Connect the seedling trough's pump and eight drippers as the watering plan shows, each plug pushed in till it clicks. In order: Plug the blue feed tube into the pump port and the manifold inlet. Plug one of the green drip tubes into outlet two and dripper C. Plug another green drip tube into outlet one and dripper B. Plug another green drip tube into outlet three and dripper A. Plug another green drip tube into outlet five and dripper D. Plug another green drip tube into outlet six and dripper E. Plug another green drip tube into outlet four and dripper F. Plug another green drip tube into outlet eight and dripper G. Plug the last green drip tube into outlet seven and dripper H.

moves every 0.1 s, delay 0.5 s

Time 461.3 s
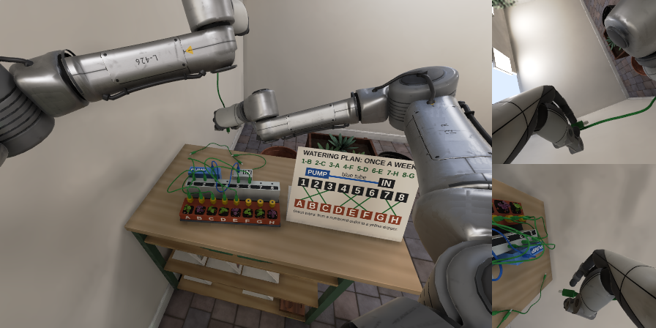C542 R480600419493568573400501490013t515530634i519570636m507547577r489543568e586542351 L480525413450536579416503445000t518461622i519439623m507451567r489453560e414529314 E481542

Lt500487495
Lt500487495
Lt500487495
Lt500487494
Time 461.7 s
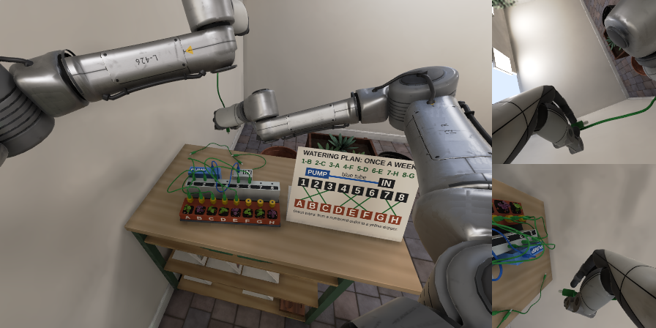C542 R480600419493568573400501490010t515532634i517570636m507547580r489544571e586542351 L480525413450536579416503445000t518461621i519439623m507451567r489453560e414529314 E481542

Lt500487494
Lt500487494
R500498499t501503500i500496500 Lt500487494
R500497499t501505500i500494500 Lt500487494
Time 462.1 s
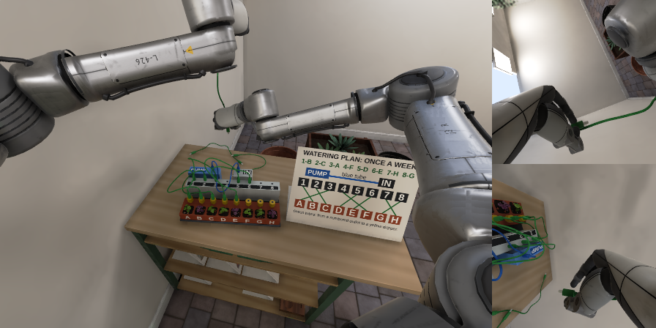C542 R480600419493568573400501490010t515532634i517570636m507547580r489543571e586542351 L480525413450536579416503445000t518461622i519439623m507451567r489453560e414529314 E481542

R500497499t501505500i501494500 Lt500487495
Rt501505500i501494500 Lt500487495
Rt501505500i501494500 Lt500487495
Rt500505499i500494498 Lt500487494
Rt502521492i504478490m500500497r500500498 Lt500487494
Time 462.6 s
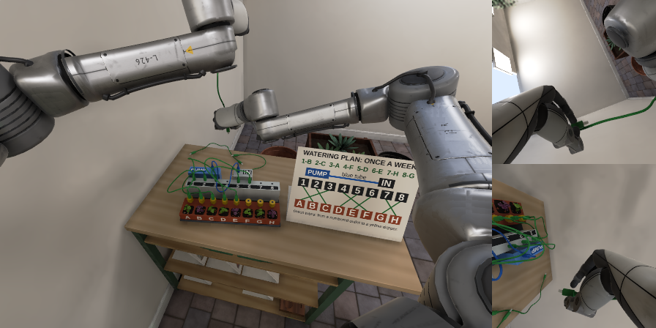C542 R480600419493568573400501490008t516533634i517568636m507547580r489543571e586541351 L480525413450536579416503445000t518461621i519439623m507451567r489453560e414529314 E481542

Rt504536482i507465480r500500497 Lt500487494
Rt506542477i508460475m500500496r500500497 Lt500487494
Rt506542477i506459474m500500497r500500497 Lt500487494
Rt505540478i507461476m500500497r500500497 Lt500487494
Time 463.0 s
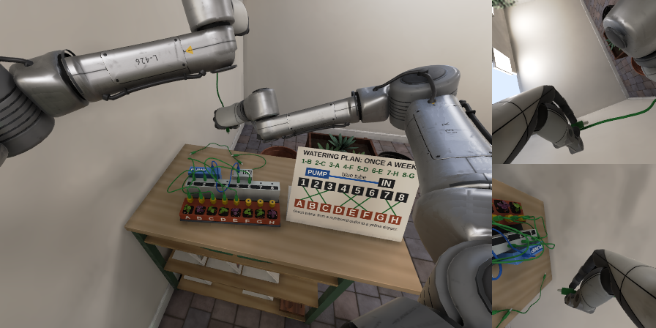C542 R480600420493568573400501490002t516537635i517563637m507547580r489543571e586541351 L480525413450536579416503445000t518461622i519439623m507451567r489453560e414529314 E481542

Rt504533484i507467482m500500497r500500497 Lt500487494
R500502496t503525489i505474488m500500497r500501497 L499502498t500487495
R500509489501500500500t502520493i503480492m500500497r500501497 L499509497500499500500t500487495
R500517481502499501500t502520493m500500497r500501497 L499519495500498499500t500487494
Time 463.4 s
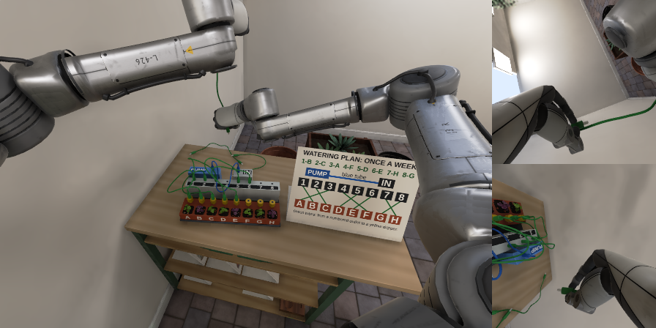C542 R480600420493568573400501490000t517539634i518561635m507547576r489543568e586541351 L480525413450536579416503445000t518461621i519439623m507451567r489453560e414529314 E481542

R499524474503497501500t502520493m500500497r500501497 L499530492499497499500t500487494
R498527471502495501500t502523491i504478491m500500497 L499540491499496499500t500487494
R498528472501493502500t503527488i505474488m500501497r500501499 L498547489499495499500t500486494i502511494m500500501
R500526475500492502500t503528488i505473487r500502499 L498551488499494499500t500487494i502510495e499532502
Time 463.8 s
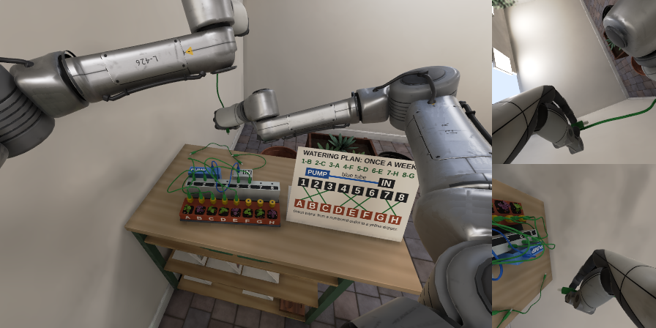C542 R481600419493568573400501490000t517539634i517561635m507547573r489544564e586541351 L480526413450536579416503445000t518461622i519439623m507451567r489453560e414529314 E481542

R503524475499490502500t503527489i503474488m500501499e505516496 L498552488499494499500t500484493i502513493r500501500e500531501
R506522472499489502500t502521492i503479491m500501499e512515492 L498552488499495500500t501481492i503516492
R510522468498489502500t502524490i504475489e517519488 L498553487499495499500t501478490i504519490
R512523466498489502500t503529488i504471486 L498552488499495499500t502475488i505521488
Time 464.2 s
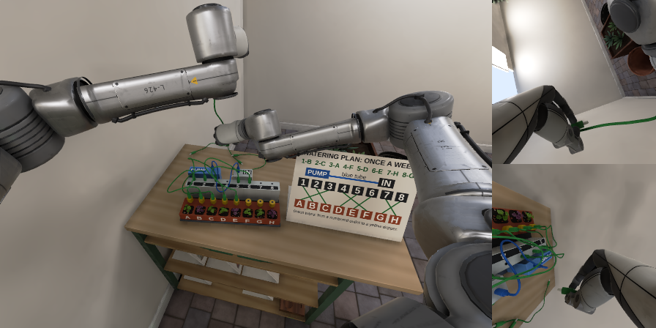C542 R480610409489566574401500486000t517538634i519561636m507547569r489545561e590552350 L480540411447538576419504441000t518461621i519439623m507451567r489453560e412537315 E481542

R511522468499491502500t504533485i503467482 L498548489499496499500t502473486i505523485
R506524480500494502500t505537482i506463479m500500501 L498542491499496500500t502472485
R497526500t505537481 L498534492499497500500t502475487i505521487
R490526518t504534484i507467482 L498526494499497500500t501478489i504519489m500500499
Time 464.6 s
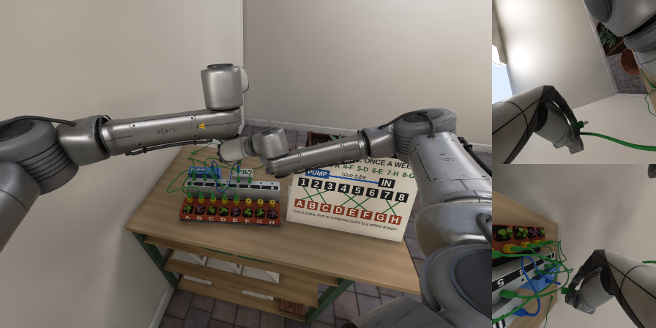C542 R481621398477566571404497472000t517539634i521561636m507549567r489547560e595560346 L479561406442539571424504435000t518461622i519440623m507451568r489454560e412549315 E481542

R487524524500499500500t503526489i505474488m500500499r500500499 L498518496t501483492i503513493r500499499
R488520522t502522492i504478491 L499512497t500487494i502510495e502504500
R491515517t503527489i505473488 L500506498t500487494
R494510511t503528488i505472486 L500502498t500487494r500500501
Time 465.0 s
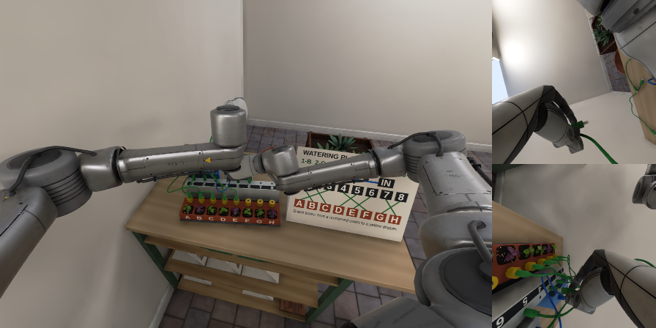C542 R484630388467566568408494462000t517539634i517560635m507549567r489547560e602570341 L479581402438541567428504431000t518461622i519440623m507451568r489454560e412563315 E481542

Rt502522492i503478491 Lt500487494
Rt502522492m500500501r500500501 L499500498t500487494
R499499499t502521492 Lt500487494m500500501
R499499499t502521492i493481491 L499499498t500487494
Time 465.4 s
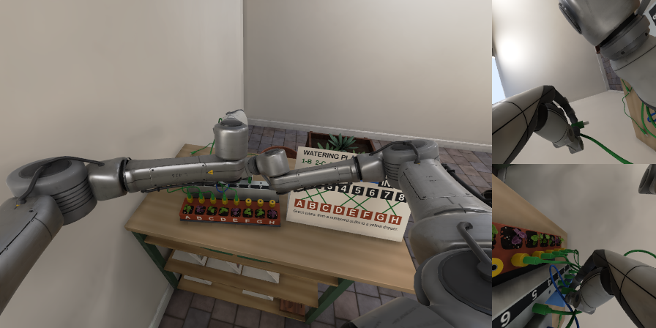C542 R480640397466566567408494461000t517539634i518561636m507549567r489547559e595577342 L478588401437541566429504429000t518461622i520439623m507451567r489453559e413568313 E481542

Rt502522492 Lt500487494
Rt502523491 Lt500487494
Rt502524491i491481491 Lt500487494
Rt503525490i492480490 Lt500487494
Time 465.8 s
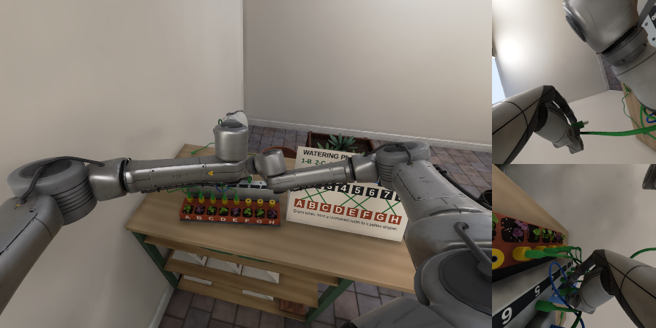C542 R479642400467566567408494461000t517539634i529558636m507549567r489547560e592579343 L478589401437541566429504430000t518461622i519439623m507451567r489453560e413568314 E481542

R499497498t503526490i493478489 L499496498t500487494
R499494498t503528489i500473487 L499489498t500487494
R498490498t503527489 L498482497t500487494
R497486497t503527489 L498475495t500487494
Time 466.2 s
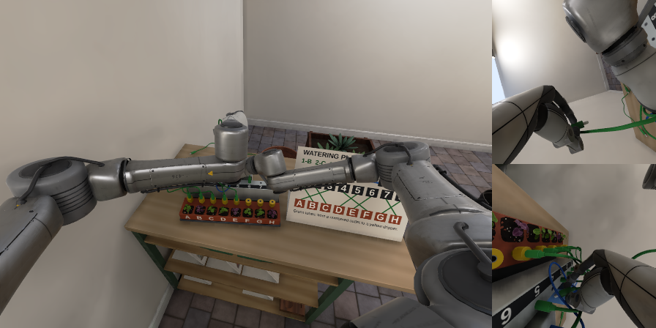C542 R479642400467566567408494461000t517539634i530558635m507549568r489547560e592579343 L478589401437541566429503430000t518461622i519439623m507451568r489453560e413568314 E481542

R497484497t503522492i504478491 L498472494t500487494
R498483497t502522492 L498471494500499500500t500486494
R499483497t502522492 L497471494t500486494
R499483496t502522492 L497471493t500487494e498481502
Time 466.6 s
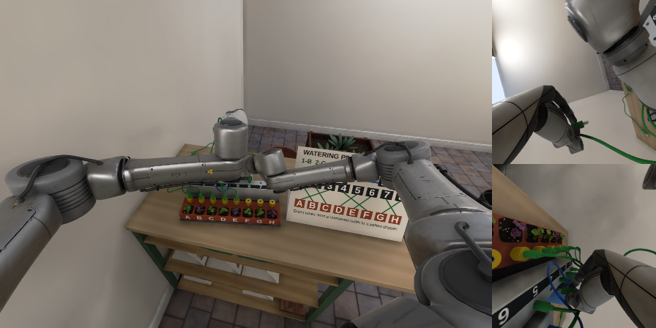C542 R479641400467566567408494461000t517538634i518561636m507549568r489547560e592579343 L478586401437541566429503430000t518461622i519439623m507451568r489453560e413567314 E481542

R499483497t502522492 L498471492t500487494
R499483496t502522492 L498471492t500487494
R499483496t502522492 L497472492t500486494
R499484496t502522492 L497472491t500486494
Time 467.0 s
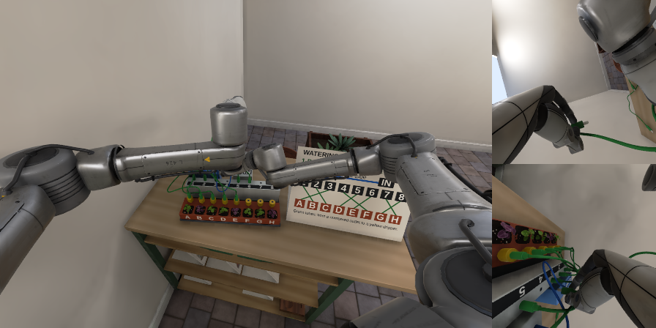C542 R478635399467566567408494461001t516538634i517561636m507549568r489547560e593574345 L478575399436541565429503429000t518461622i519439623m507451568r489453560e412562315 E481542

R499484497t502522492 L498472491t500486494
R499484496t502522492 L498471490t500487494
R499483496t502522492 L498473490t500487494
R499484496t502522492 L497472489t500486494
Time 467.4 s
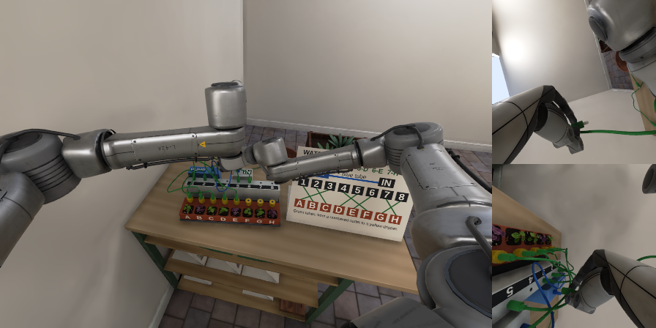C542 R478628398467566567408494461001t516538634i517561636m507549568r489547560e594568346 L477564397436541565430503429000t518461622i519439623m507451568r489453560e411555315 E481542

R499485496t502522492 L497474489t500486494e497484499
R499487496t502522492 L498478490t500486494e498485499
R499490496t502522492 L499484493t500486494
R500494497t502522492 L499491496t500486494
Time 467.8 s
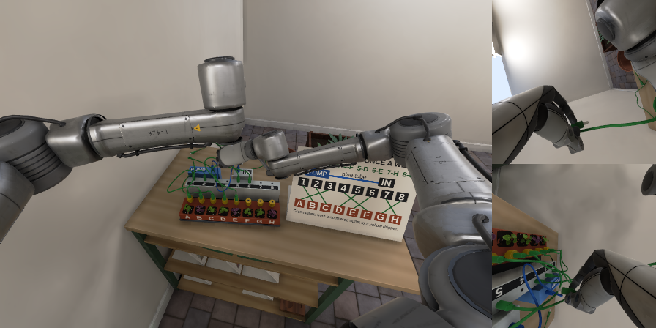C542 R478622397467566567408494461001t516538634i517561636m507549568r489547560e595563346 L476553394437541565429504429000t518461622i519439623m507451568r489453560e410549315 E481542

Rt503522492 Lt500486494
Rt503522492 Lt500486494
Rt503522492 L499499498t500486494
R499502499500501500500t503522492 L499502498t500486494
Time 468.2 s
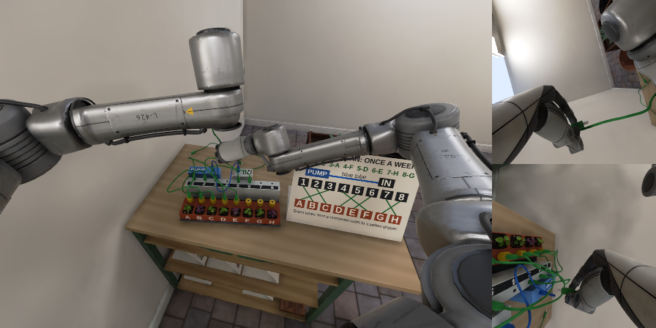C542 R477617396467566567408494461001t516538634i517561636m507549568r489547560e595558347 L476544390436541565429503429000t518461622i519439623m507451568r489453560e409542315 E481542

R499508500500503500500t503522492 L501509499t500486494
R499514501500504500500t503522492 L502517501t500486494
R499517501500504500500t503522492 L503521502t500486494
R499519501500505500500t503522492 L503523502t500486494
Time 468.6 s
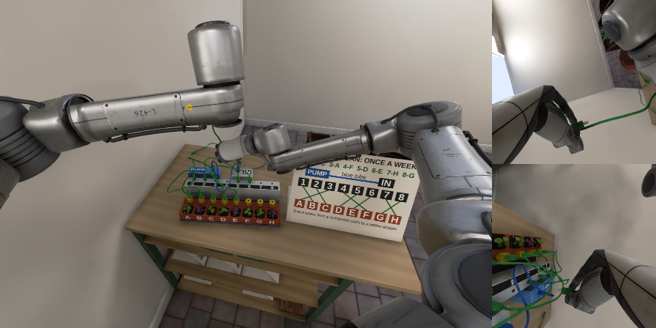C542 R478616396467566567408494461001t516538634i517561636m507549568r489547560e595557347 L476542390436541565430503429000t518461622i519439623m507451568r489453560e409541315 E481542

R500519501500505500500t503522492 L503523501t500486494
R499518500501504500500t503522492 L503522501t500486494
R500518499501503500500t503522492 L503522501t500486494
R499518499500502501500t503522492 L504522502t500486494
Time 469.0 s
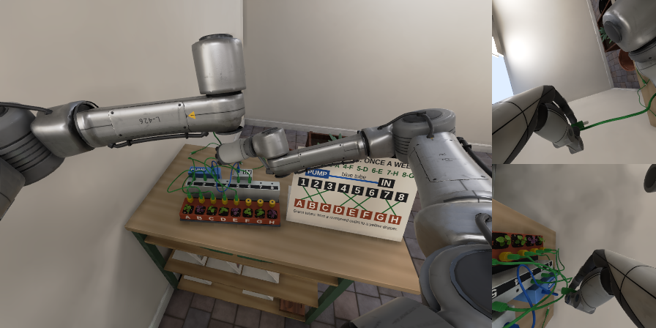C542 R478620397469566568407494464001t516538634i517561636m507549568r489547560e595560347 L476547391436541565430503429000t518461622i519439623m507451568r489453560e409543315 E481542

R500519500t503522492 L504522502t500486494e503513500
R500519500t503522492 L503522502t500486494e503512500
R501519501t503522492 L502522501t500486494e503512500
R501517502t503522492 L502522501t500486494
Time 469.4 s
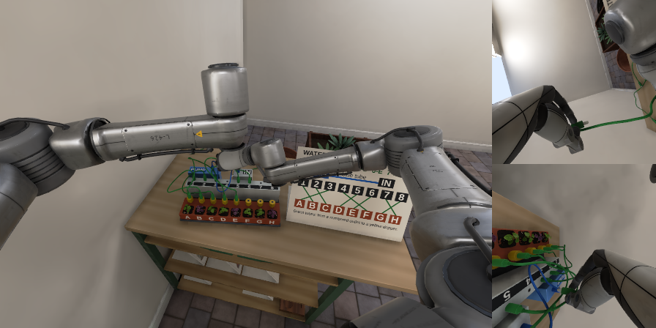C542 R478628398474566570405494470001t516538634i517561636m507549568r489547560e594570345 L478557392436541565430503429000t518461622i519439623m507451568r489453560e410550315 E481542

R501514503t503522492 L503517501t500486494
R500510502t502522492 L502513500t500486494
Rt502522492 Lt500486494
Rt502522492 Lt501486494i502510496
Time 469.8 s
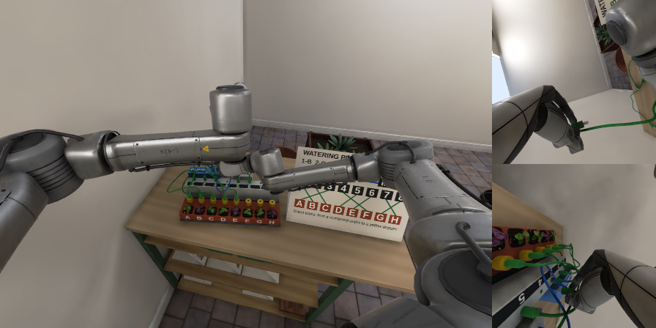C542 R478637398474567570404493471001t516538634i517561636m507549568r489547560e593578343 L479567393436541565430503429000t518461622i519439623m507451568r489453560e412555315 E481542

R499498499t502522492 Lt501486494
Rt502522492 Lt500486494
R500500499t502522492 L499499499t501487494i501510495
R500503499t502522492 Lt501487494
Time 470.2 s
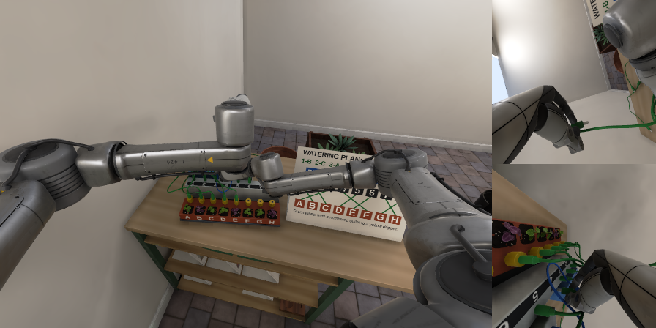C542 R478643400474567570404493471001t516538634i517561636m507549568r489547560e592583342 L481574394436541565430503429000t518461622i519439623m507451568r489453560e413559315 E481542

R500505499t502522492 Lt501487494
R499505499t502522492 Lt500487494
R499504498t502522492 Lt500487494
R500504498t502522492 Lt501487494
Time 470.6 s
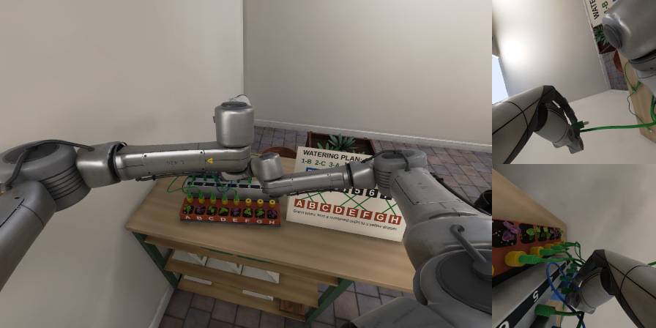C542 R478642400474566570404493471001t516538634i517561636m507549568r489547560e592584342 L481574394436541565430503429000t518461622i520439624m507451568r489453560e413560315 E481542

R500504499t502522492 Lt501487494
R500504499t502522492 Lt501487494
R500503499t502522492 Lt501487494
Rt503526490i505474488 Lt501487494
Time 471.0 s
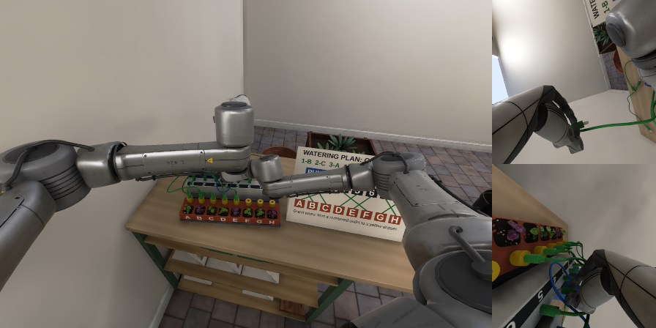C542 R478645400474566570404493471001t516538634i517561636m507549568r489547560e592585341 L481574394436541565430503429000t518461622i520439624m507451568r489453560e413560315 E481542

R500502499t504531487i506470485 Lt501487494
Rt504535484i507466482 Lt501487494
Rt505538481i508463479 Lt501487494
R499502499t506543476i509458473 Lt501487494
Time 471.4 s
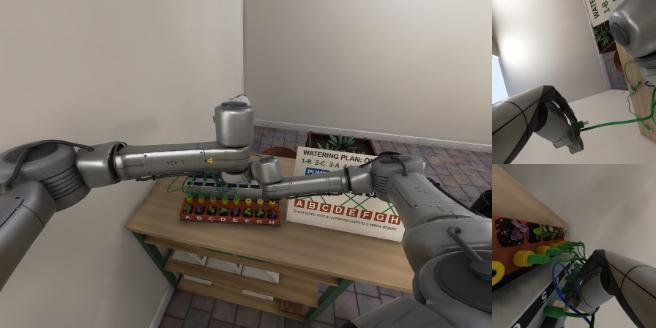C542 R479646400474566570404493471001t516538634i517561636m507549568r489547560e591587341 L481574394436541565430503429000t518461622i520439624m507451568r489453560e413560315 E481542

R499504499t506543476 Lt501487494
R499505499t506543476 Lt501487494
R499506499t506542477 Lt501487494
R499507499t506542477i509457473 Lt501487494
R499509498t506542477 Lt501487494
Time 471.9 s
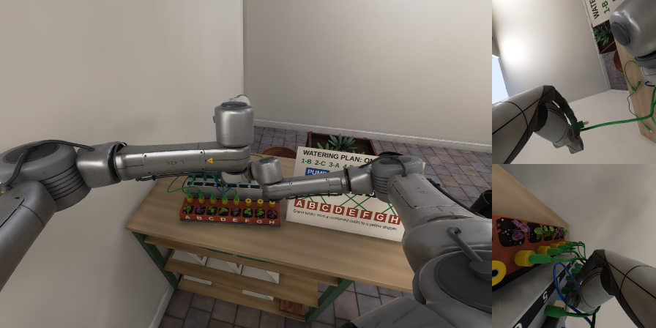C542 R479647400474566570404493471000t517539634i517561636m507549568r489547560e591587341 L481574395436541565430503429000t518461622i520439624m507451568r489453560e413560315 E481542

R499509498t506542477 Lt501487494
R499509499t506542477 Lt501487494
Rt506542477 Lt501487494
R499505499t506542476 L499499499t501487494
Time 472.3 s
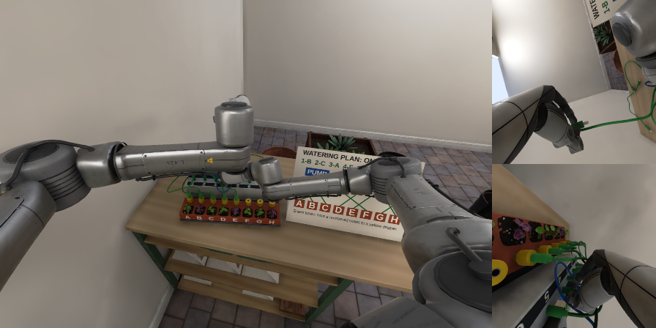C542 R478647401474566570404493471000t517540634i518561636m507549568r489547560e591588341 L481574395436541565430503429000t518461622i520439624m507451568r489453560e413560316 E481542

Rt506542477 Lt501487494
R499504499t506540479i509459476r500499501 Lt501487494
R499503499t503525489i505474487m500498503r500498504 Lt501487494
R499502499t499502498i500498497m500496506r500497507 Lt501487494
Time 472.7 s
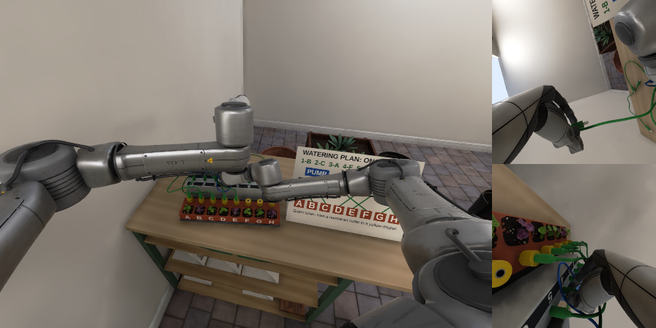C542 R478649401474566570404493471000t517540634i517561636m507549568r489547560e590590340 L480574395436541565430503429000t518461622i520439624m507451568r489453560e413560316 E481542

R499501499t498490500i499511499m499499510r500499506 Lt501487494
R499500499t498489500i499512500m499500508r500499506 Lt501487494
Rt498489501i499512501r500499505 Lt501487494
Rt499493501i499508501m500500502 Lt501487494
Rt499493501m500500502 Lt501487494
R502496497 Lt501487494
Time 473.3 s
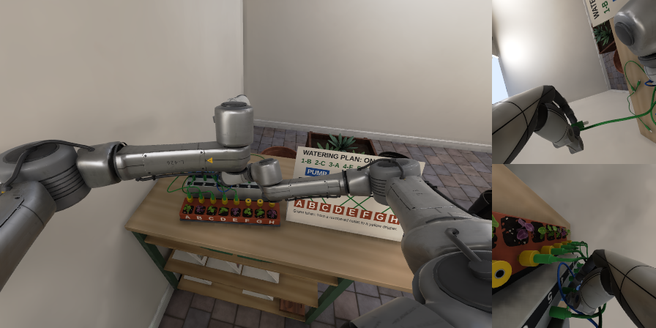C542 R478649401474566570404493471000t516538634i517562635m507546572r489544565e591589340 L481574395436541565430503429000t518461622i520439624m507451568r489453560e413560316 E481542

R506489492i499500500 Lt501487494
R512480485501501499500t500503500i501495499 Lt501487494
R520472477502501500500t501515496i502485496m500500497r500500497 Lt501487494
R525469472504502500500t503525492i504475492 L500500497t501487494
